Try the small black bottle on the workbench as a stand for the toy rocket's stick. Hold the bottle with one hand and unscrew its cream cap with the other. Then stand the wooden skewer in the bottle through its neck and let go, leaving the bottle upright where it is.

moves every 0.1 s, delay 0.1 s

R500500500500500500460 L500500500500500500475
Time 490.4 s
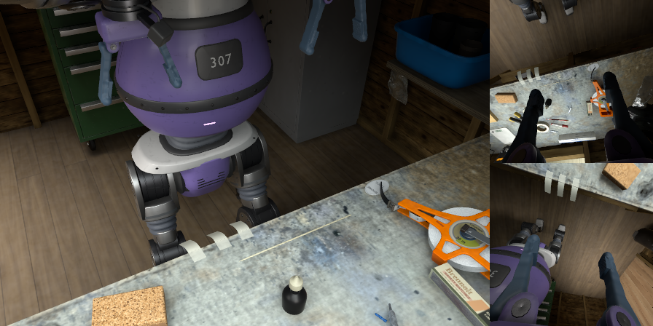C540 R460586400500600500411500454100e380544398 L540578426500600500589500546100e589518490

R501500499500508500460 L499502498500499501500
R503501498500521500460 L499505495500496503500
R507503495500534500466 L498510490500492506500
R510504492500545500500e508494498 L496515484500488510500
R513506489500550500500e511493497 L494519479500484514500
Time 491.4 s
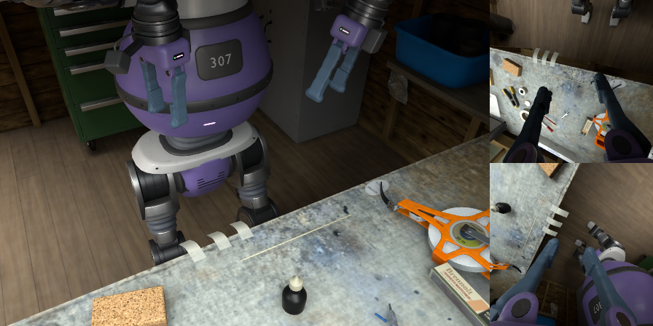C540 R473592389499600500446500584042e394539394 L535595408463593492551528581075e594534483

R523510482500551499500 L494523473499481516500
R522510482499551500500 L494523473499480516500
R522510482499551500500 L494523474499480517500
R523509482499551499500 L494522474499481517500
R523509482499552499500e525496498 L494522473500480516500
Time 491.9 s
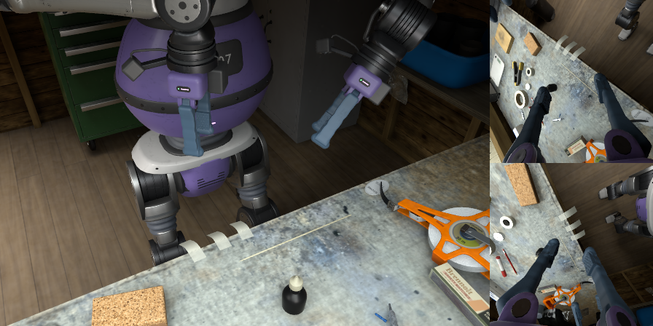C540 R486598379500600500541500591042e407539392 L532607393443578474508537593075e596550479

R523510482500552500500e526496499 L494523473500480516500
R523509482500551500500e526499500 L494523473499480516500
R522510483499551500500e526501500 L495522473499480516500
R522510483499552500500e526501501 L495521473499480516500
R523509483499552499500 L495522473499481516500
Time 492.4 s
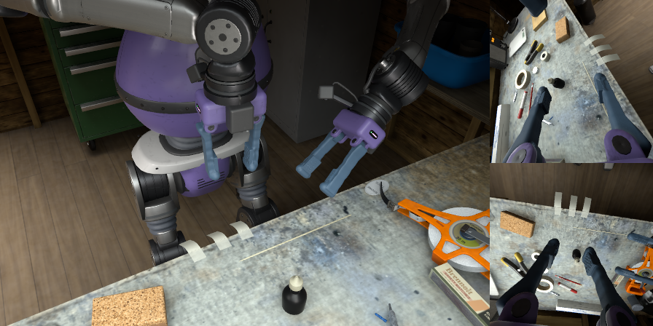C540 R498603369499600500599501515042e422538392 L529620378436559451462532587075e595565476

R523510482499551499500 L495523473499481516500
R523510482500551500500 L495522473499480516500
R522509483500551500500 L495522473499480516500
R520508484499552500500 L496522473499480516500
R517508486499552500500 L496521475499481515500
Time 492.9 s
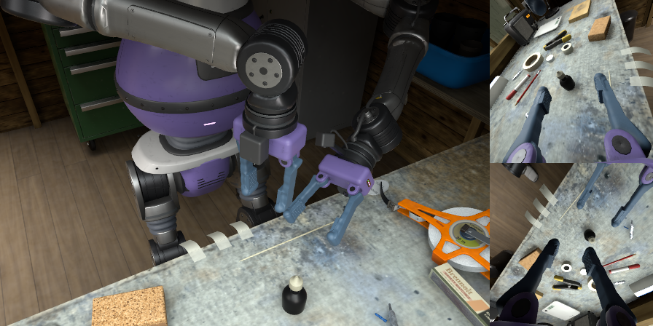C540 R511608360500600501567501426042e439542393 L527633363444540428426514566075e587585473

R514507489499551500500 L496519477499483514500
R510504492499546500500 L497515482499486511500
R507502495499537499500 L498509489500491507500
R504501497500524499500 L499504494500495503500
R501501499500510500500
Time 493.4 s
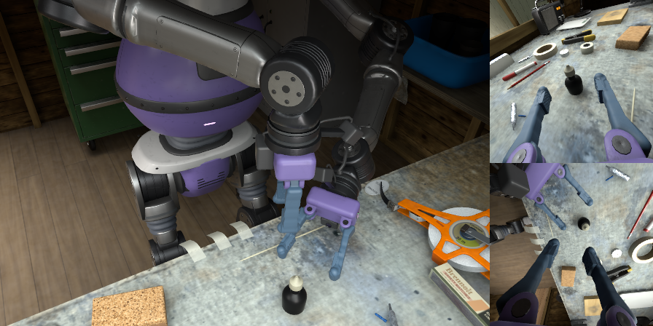C540 R516610355500600500496500400042e447545396 L525640355455531417412500548075e579598472

hold
hold
L499500499500500500489
L497504495
L494509490
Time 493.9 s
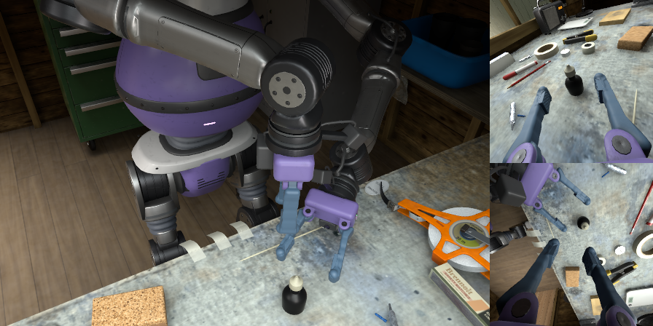C540 R516611356500600500495500400042e447544396 L525641354455531416412500548064e577598471

L490514484
L489518479499500500494
L490516481
L492512486
L495506490
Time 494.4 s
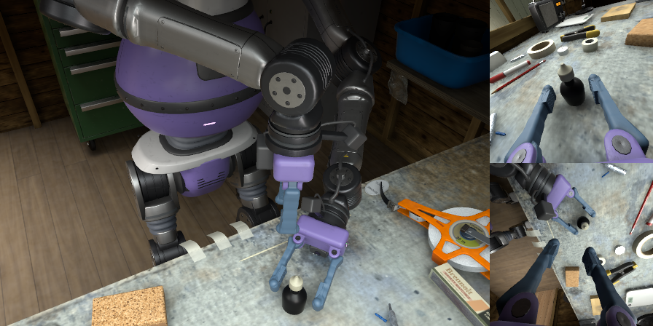C540 R516611355500600500496500400042e447544396 L520649345454530417412500548058e559607466

L496503494
L498502497
hold
hold
L500500500501500500460
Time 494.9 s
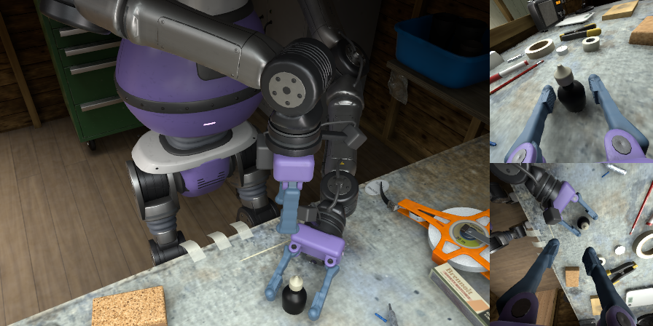C540 R516611355500600500496500400042e447544396 L518650343454530416412500548058e555607464

L500500500501500500460
L500499500500500500460
L500500500500500500460
L500500500500500500464
hold
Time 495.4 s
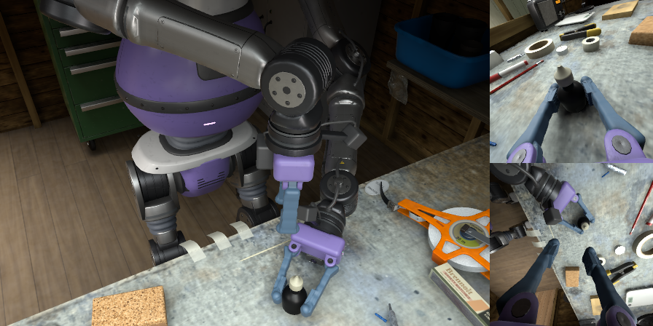C540 R516610355500600500496500400042e447544396 L518649343454531417412500548033e555606464

hold
hold
L500494501
L499485502
L498473503
L496465507
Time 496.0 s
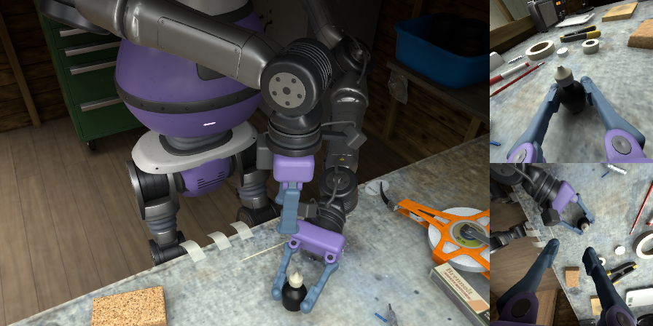C540 R516611355500600500496500400042e447544396 L518645344455531416412500548032e562602464

L494468513500501500500
L492476517500502500500
L491487516500503501500
L493495513
L496499508
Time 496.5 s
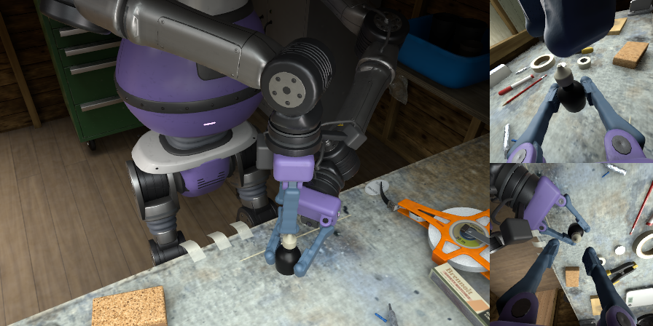C540 R516611355500600500496500400042e447545396 L514632352452531418413500550032e575589465

L499499502500501500500
hold
hold
hold
R500506501500503500500
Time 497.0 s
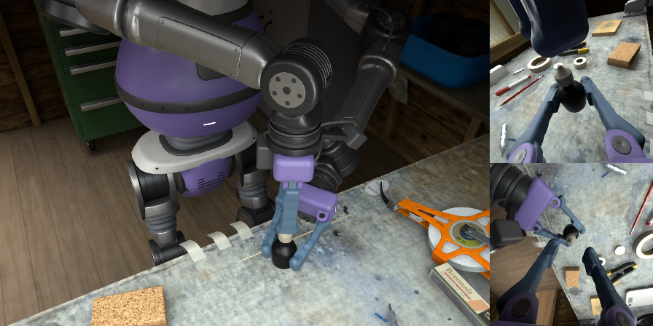C540 R516611355500600500496500400042e447544396 L514632352452531418414500551032e575589465

R501513501500506500500
R501522500500507500500
R501527500500505500494
R500522500500503500500
R500512500
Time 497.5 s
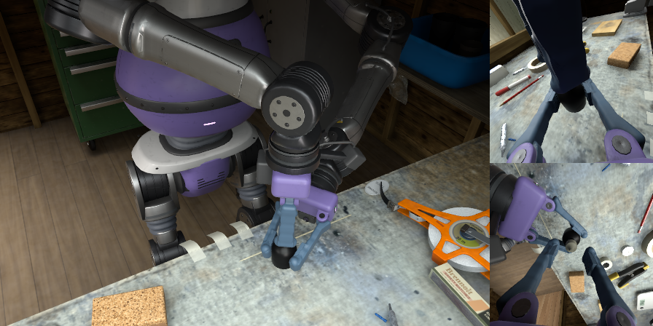C540 R516621356500600500487500401042e448550395 L514632352452531418414500551032e575589465

R500505500
R500502500
hold
R500500500500500500464
hold
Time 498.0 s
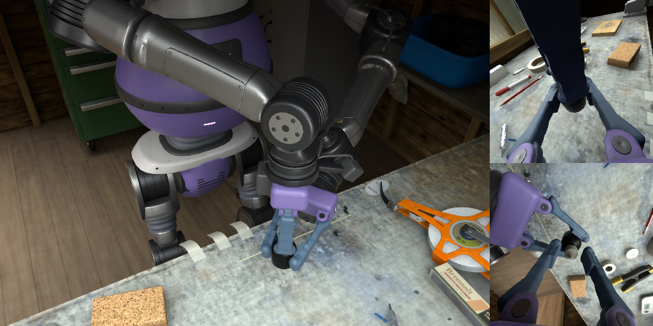C540 R516623356500600500486500401031e448550395 L514632352452531418414500551032e575589465

hold
hold
R500499500500496500500
R500499500500478500500
R500499500500459500500
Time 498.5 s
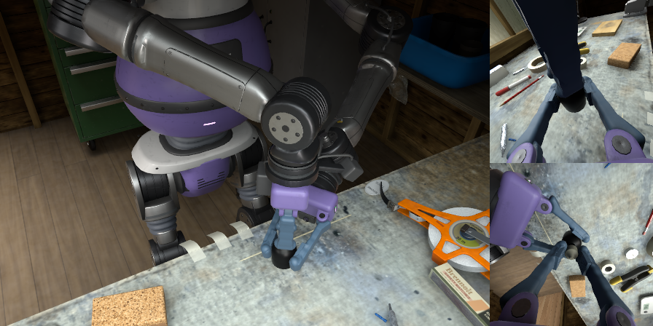C540 R516623356500600500499500400018e448551395 L514632352453531417413500549032e575588465

R499499500500450500500e499500499
R499499500500448500500
R500499500500448500500
R500500500500449500500
R500499500500450500500
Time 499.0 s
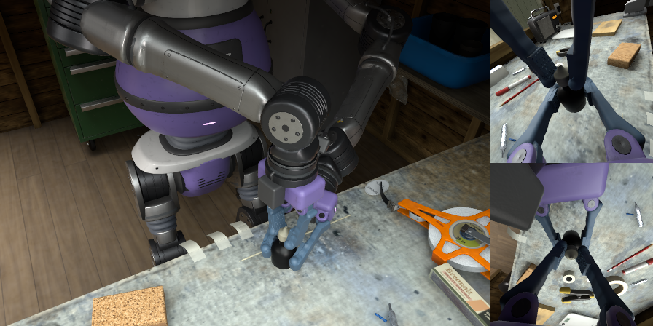C540 R516623356500600500576500435018e447552394 L514632352452531418414500551032e575589465

R500499500500450500500
R500499500500449500500
R500499500500449500500
R500499499500449500500
R500499500500449499500
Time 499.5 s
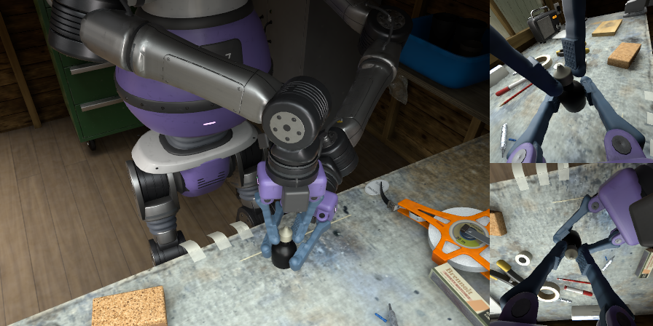C540 R516623356499600500597500526018e447554394 L514632352452531418414500551032e575589465

R500499500500450499500
R500499500500449500500
R500499500500449500500
R500499500500450500500 L500500500500500500500
R500499500500449500500 L499500500
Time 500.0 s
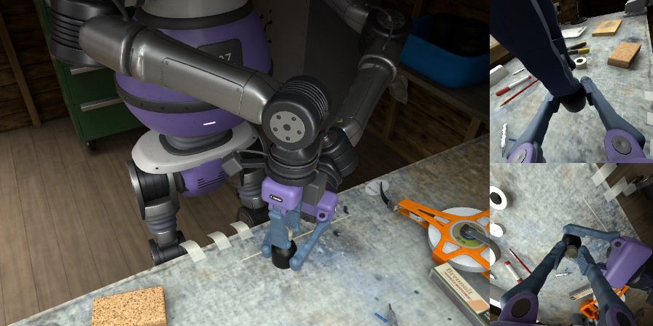C540 R516622356500600500524500597018e446556393 L514632352452531418414500551032e575589465

R500499500500449500500
R500499500500450500500e499499500
R501499500500450500500
R501499500500449500500
R501499500500449500500
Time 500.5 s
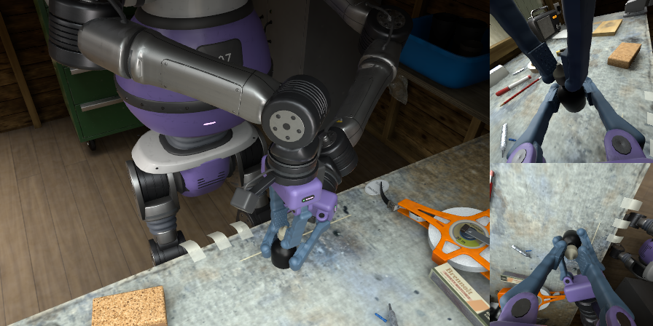C540 R516622356500600499441500581018e446557393 L514632352452531418414500551032e575589465

R500499500501449500500
R500499500501449500500
R500499500500449500500
R500500500500449500500
R500500500500449500500
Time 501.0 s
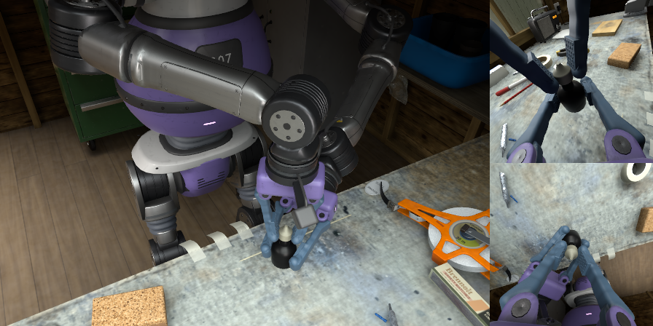C540 R516622356500600500400500496018e446558393 L514632352452531418414500551032e575589465

R500499500500453500500 L500500500
R500496500500471500500
R500494500
R500495500500499500500
hold
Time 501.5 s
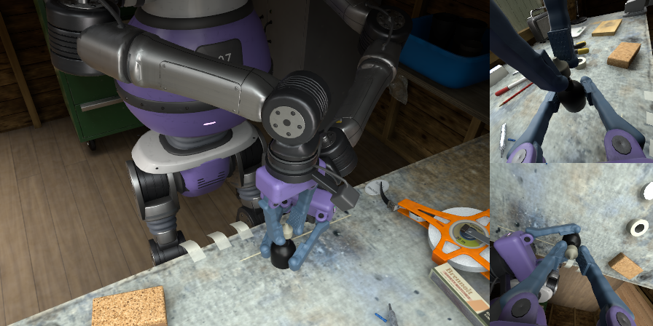C540 R516620356500600500417500444018e445558393 L514632352452531418414500551032e575589465

hold
R495496499 L503500495500499500500
R487492498 L506502489500498500500
R473493496500499500500e471490492 L507509485500498500500
R463500495500498500500 L509517482
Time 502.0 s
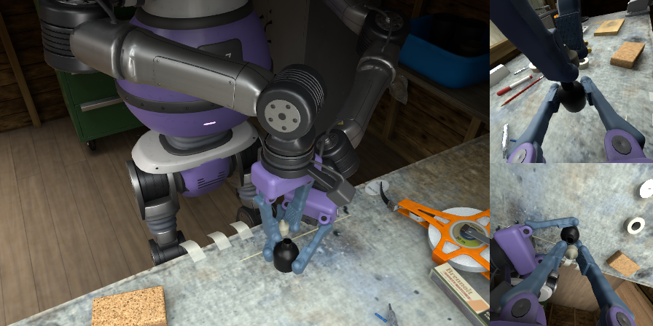C540 R512618355500600500417500444018e438555391 L515633349453531417413500549032e572592464

R465513495501498500500 L508526485500499500500
R474528496 L506533490
R485541498 L503530495
R492548499500499500500 L502523498
R495549499 L501513499
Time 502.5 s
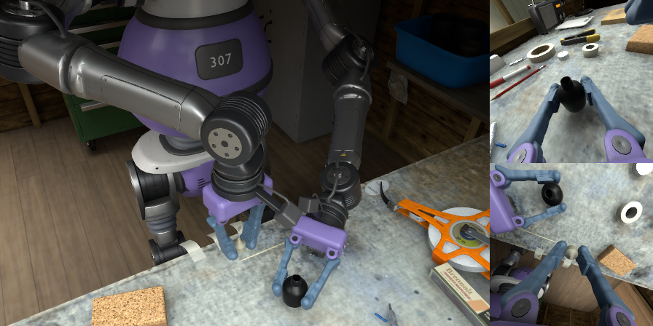C540 R498632353500600500419500442017e427563388 L518647343454531417413500549032e556606464

R496547499 L500506500500499500500
R497538500
R499527500
R500516499
R500509499500500500522 L500501500500500500529
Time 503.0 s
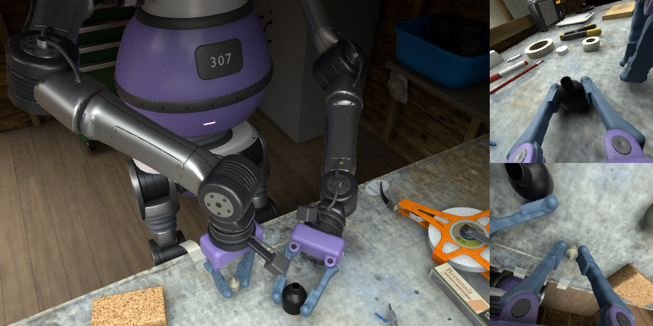C540 R496652353500600500419500442017e429572389 L518649343454531416412500548032e554607464

R500503500
hold
hold
hold
hold
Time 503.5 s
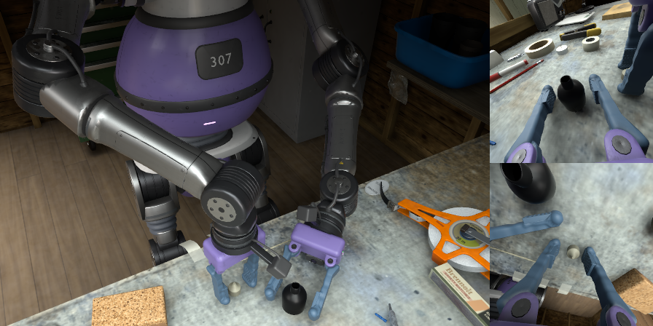C540 R497653353500600500419500441039e430573389 L519650343454531416412500548062e554607464

R496502498 L501500500
R496494498 L504496505
R495482499500500500540 L507490512
R491468500500500500540 L511482521501500499500
R483460499500500500540 L513478527502500499518
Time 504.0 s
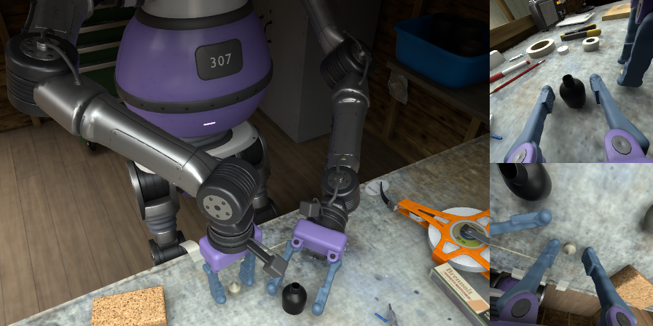C540 R495648353500600500419500441041e425568388 L521647347455531416412500548062e567604468

R477460498500500500540 L511479526506501497500
R473463498500500500528 L509480521510501495500
R476470498 L510480518512501494500
R482478499 L511481518513500493500
R490488499e492489501 L510484514512500494500
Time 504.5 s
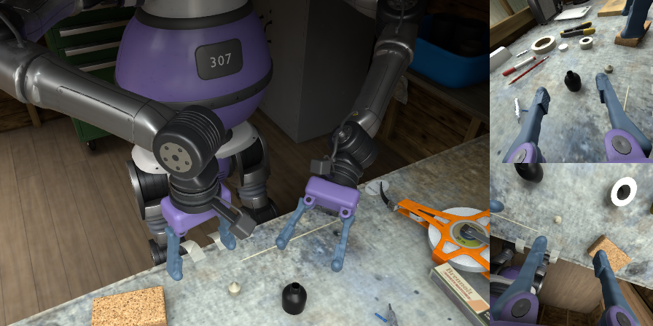C540 R482627352501600499419500441081e411559388 L527634361458549423412500548080e582566464

R497496499 L507487509509500495500
L504493505505500497500
hold
hold
hold
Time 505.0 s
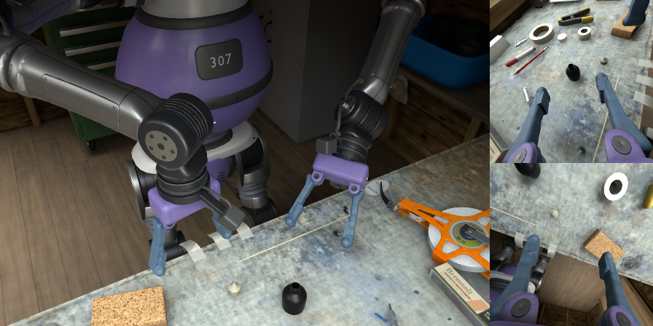C540 R481626352500600500419500441100e410557388 L530631363461557428412500548080e580554463

hold
hold
R502501502500504500500 L507497505
R504502504500510500460 L515494512
R508504507500519500460 L526490520
R511506510500526500460 L533487527
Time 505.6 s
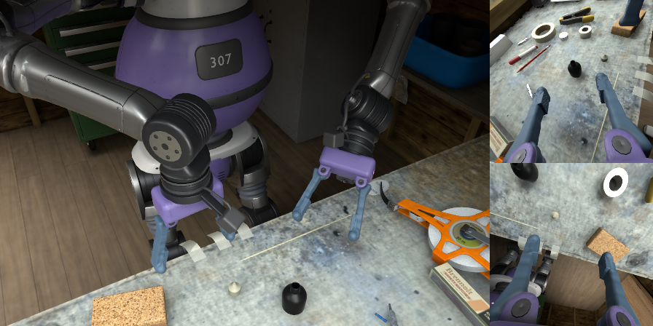C540 R483628354500600500408500460070e412557388 L538627370461557427412500547080e586551468

R513508511500530500460 L536486529
R513508511500531500471 L537486529
R513509511500532500500 L537486529
R513509512500532500500 L535486528
R512509512500532500500 L528489522
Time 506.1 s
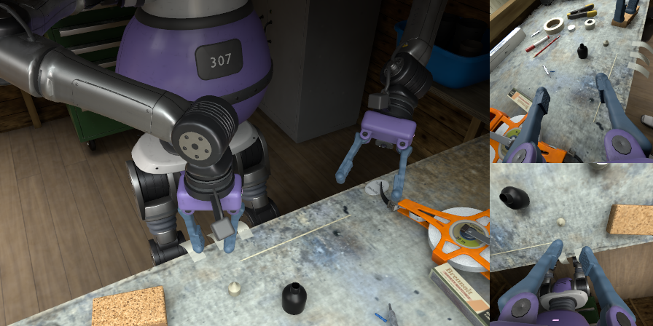C540 R490632360500600500401500513030e417559388 L557620384461557427412501547080e602547489

R512509511500532500500e511500500 L518492515e510497520
R513510511500532500500e512500501 L509496507e504497509
R513509511500532499500e511502501 Le501498503
R513509511500532499500 L500501500
R512509511500531500500
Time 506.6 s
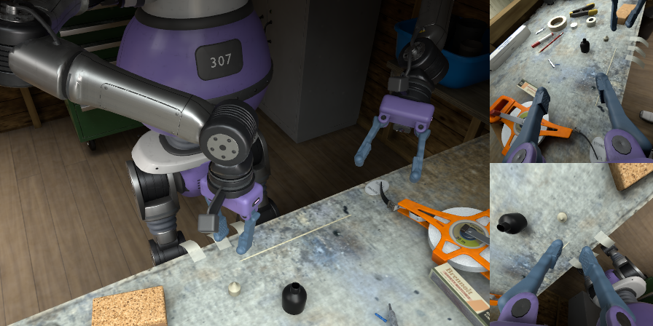C540 R497637366500600500427500568030e423560388 L562618388461557428412500548080e605546494

R511513510500527500500
R509517508500523500486 L500500500
R506518505500515500500
R502515502500506500500
R501509500
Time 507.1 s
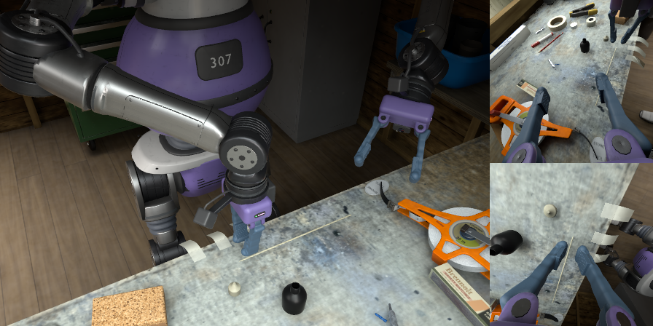C540 R501645370499600500455500589016e428564388 L562618388461557428412500548080e605546494

R500503500
hold
hold
hold
R500509500
R500517500
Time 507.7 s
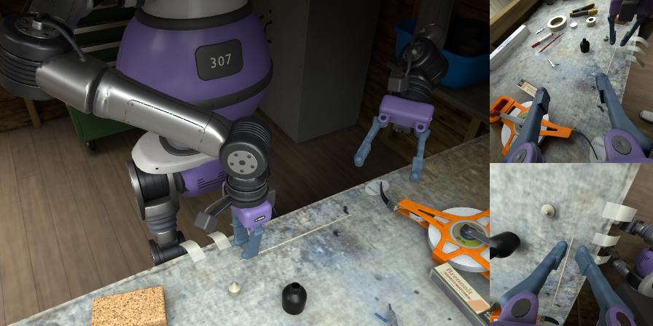C540 R501647370500600500455500589016e428565389 L562618388461557428412500548080e605546494

R500518500
R500514500
R500510500
R500506500500501499484
R500506500
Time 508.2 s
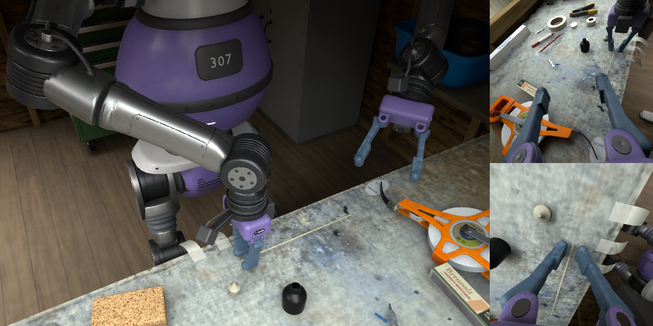C540 R501653370500600500455500589016e429569389 L561618389461557428412500548080e605546494

R500506500500500500500
hold
hold
hold
R500504500500498500500
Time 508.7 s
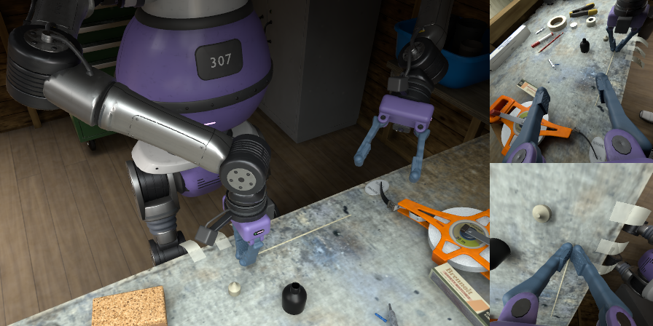C540 R501654370500600500455500589000e429569389 L562618389461557428412500548080e605546494

R500504500500491500500
R500504500500483500500
R500504500500479500500
R500504499500478500500
R499504499500478500500
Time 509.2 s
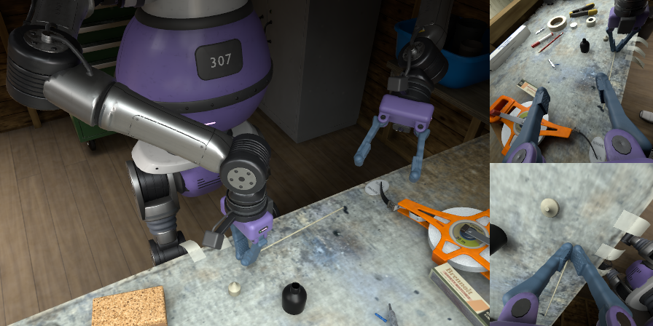C540 R502654370500600500434500575000e429569389 L562618389461557428412500548080e605546494

R499504499500480500500
R499504498500487500500
hold
hold
R499497498500500500511
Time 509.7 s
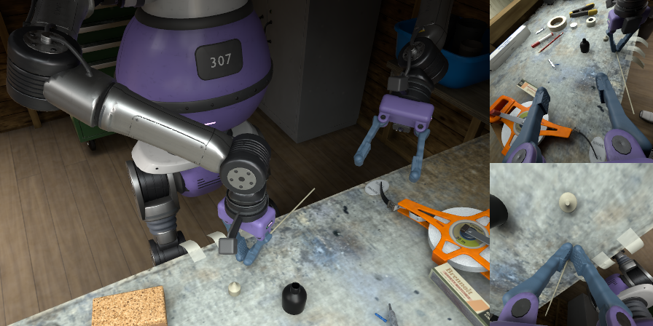C540 R502654370500600500418500557000e429570389 L562618389461557428412500548080e605546494

R499490498
R500484499e498486499
R501483502e500487499
R505488506498501501500
R510495513495501501513
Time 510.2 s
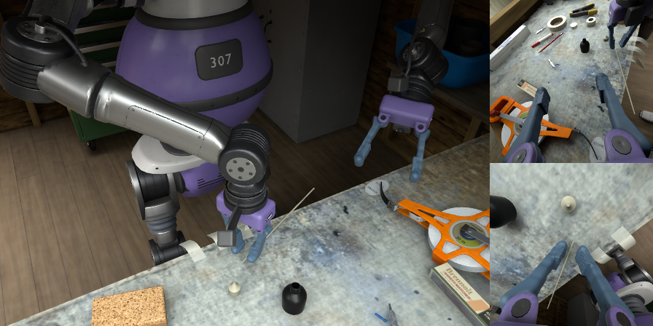C540 R502648370500600500418500558017e429565389 L562618389461557428412500548080e605546494

R519496524491502502500
R527495535488503503500
R531495540486504503500
R532495541486504503500
R532495541486503503500
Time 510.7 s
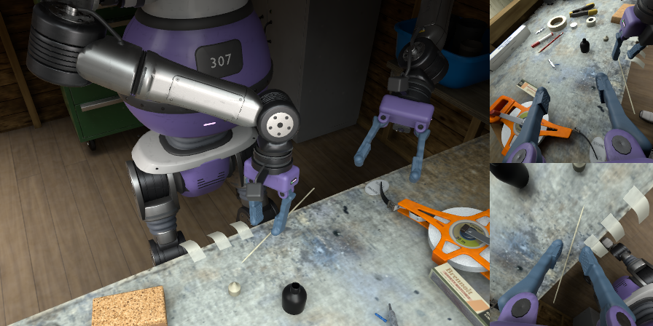C540 R515645387495598479421509561030e446560393 L562618388461557428412500548080e605546494

R532495542485503502500
R532495543485504502500
R532496541486504503500
R528501536487503503500
R522507530489503501487e534515532
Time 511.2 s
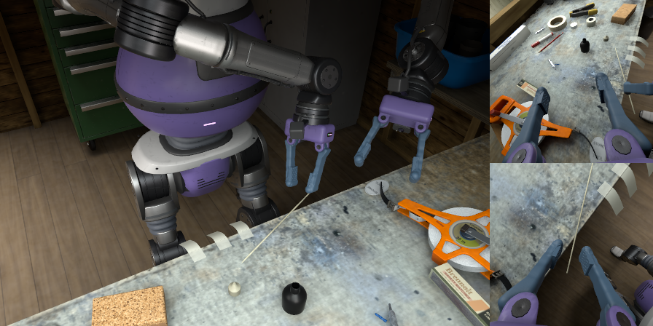C540 R533643409487588454425522562030e474560411 L562618388461557428412500548080e605546494

R514511519494502501500e518521520
R506513508498500500500e504523506
R501509501
R500503500500500500500
hold
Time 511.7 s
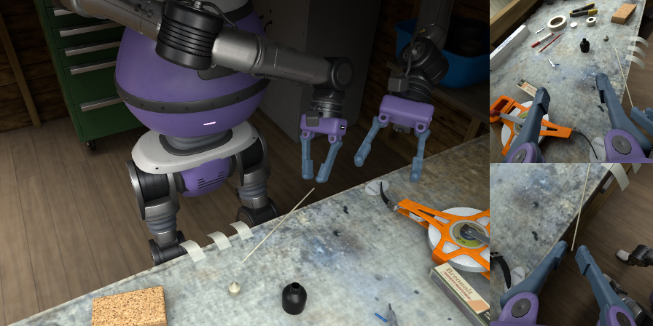C540 R538648416486584447426526562017e479568416 L562618388461557428412500548080e605546494

hold
hold
hold
R498506497500499500500
R497511494
R496515493500499500500
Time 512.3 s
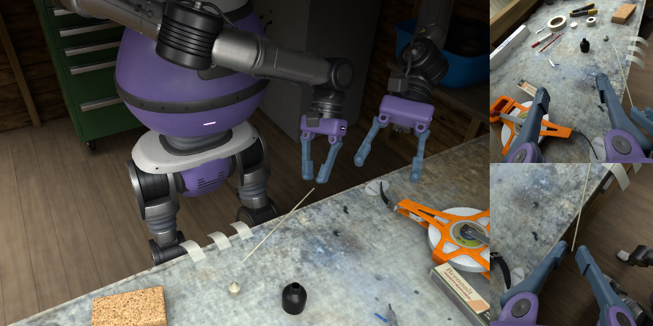C540 R537649415486584447425526561017e478570416 L562618388461557428412500548080e605546494

R496515492e495513496
R497511494e494514496
R499506496e495511497
R500502498
hold
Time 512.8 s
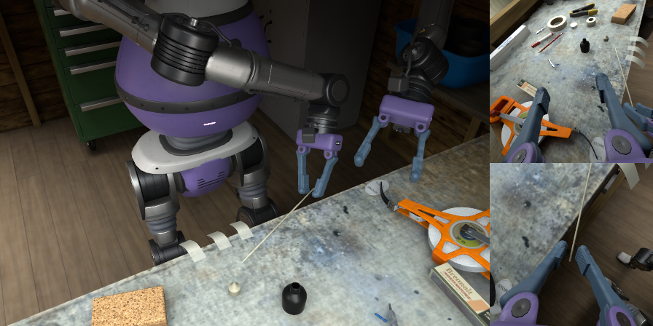C540 R536655412486584447425526561017e476575414 L562618388461557428412500548080e605546494

hold
R500500500500499500483
hold
hold
hold
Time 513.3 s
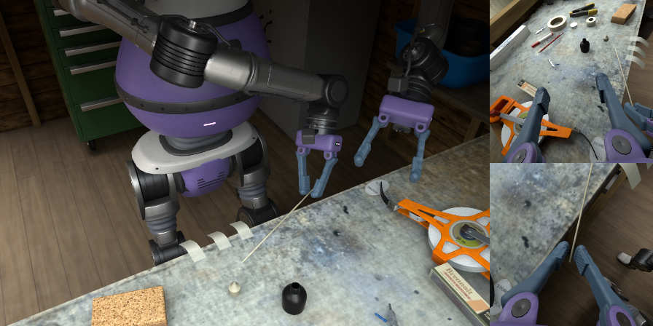C540 R536655412486584447424526560001e476575414 L562618388461557428412500548080e605546494

hold
hold
hold
hold
R500493499500501499500
R501484498501501498500
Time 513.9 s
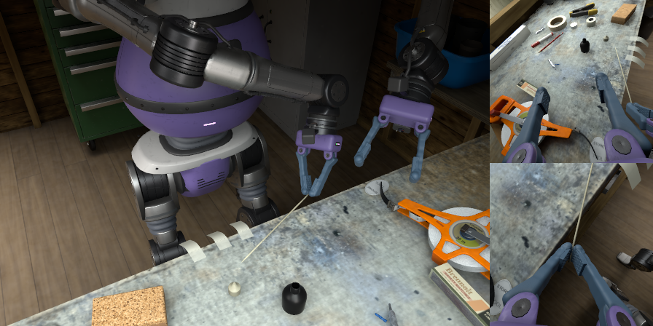C540 R536654412487584447425526560000e476574414 L562618388461557428412500548080e605546494

R504470496505501496500
R506459493508501493500
R507452488511501490500
R507449485513502488500
R507448482514503487500
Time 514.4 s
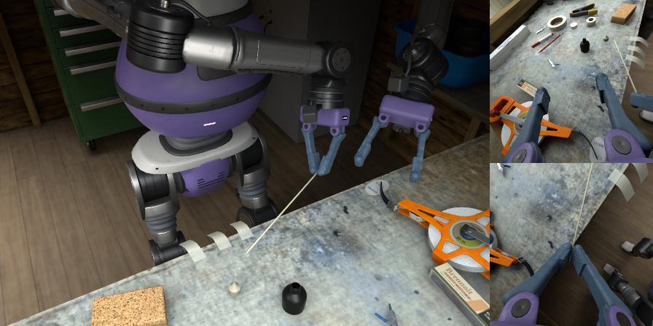C540 R539631407499592462430527566000e465562403 L562618388461557428412500548080e605546494

R505449479515502486500
R503451476515502486500
R500453474515502486500
R498455471516502485500
R496456467517503484500
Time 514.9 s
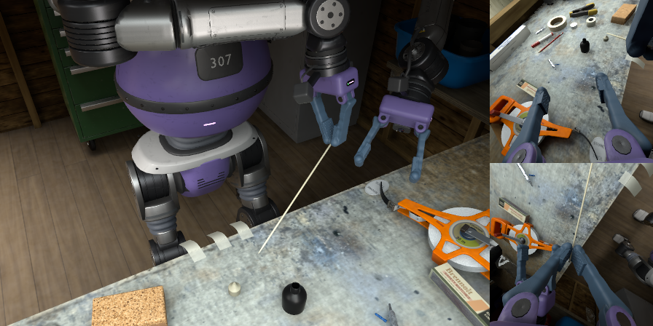C540 R540604394525596489441524577000e446556393 L562618388461557428412500548080e605546494

R493460464517503484500
R491463462517502484500
R489468460517503483500
R487473458517503483500
R484480456517503483500
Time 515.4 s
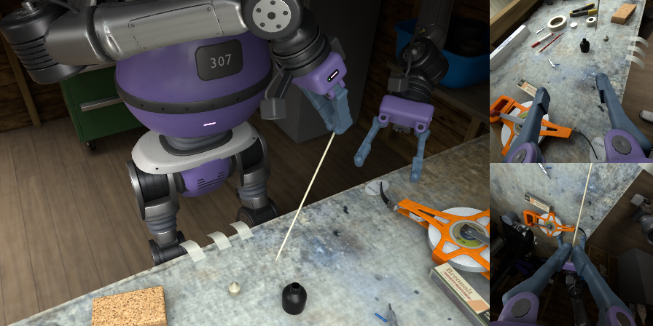C540 R534584372554582517451514586000e432560389 L562618388461557428412500548080e605546494

R483485456517503484500
R483491457517502484500
R484496461515502486500
R488500471511502490500
R493501482507501493500
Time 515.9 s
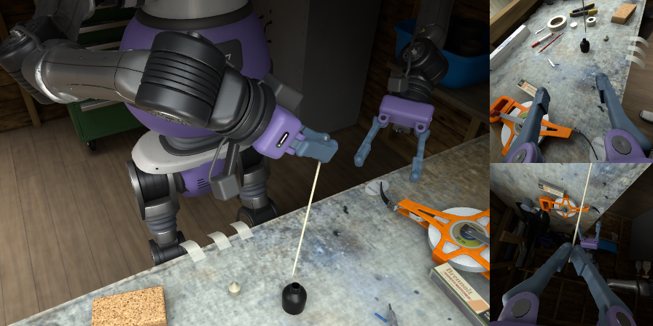C540 R525579351575557535457501590000e431567389 L562618388461557428412500548080e605546494

R497500492
hold
hold
hold
hold
R500503500
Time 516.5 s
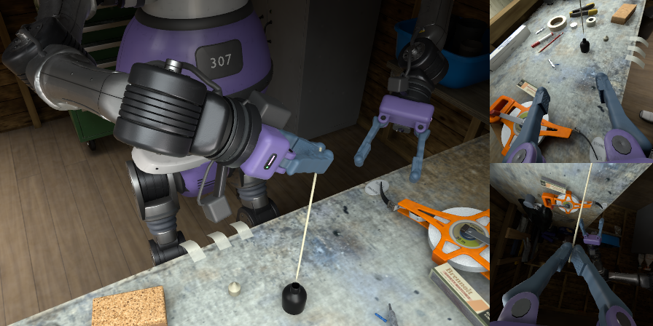C540 R524579349576554536457500590000e432567389 L562618388461557428412500548080e605546494

R500505500
R500507500
R500507500
R500507500
R500506500
